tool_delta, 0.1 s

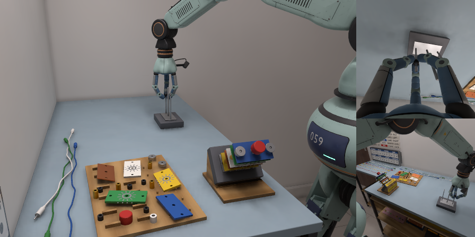R -48 300 1191, 0 100 0, -8 0 -100, 8, tips 0 -11 146, 12 6 146, -10 6 145. Base. Camera 405, 0 32 95, 100 0 0

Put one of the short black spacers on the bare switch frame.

R500499532500500500492t500502499i497498498m503499499 B500500500
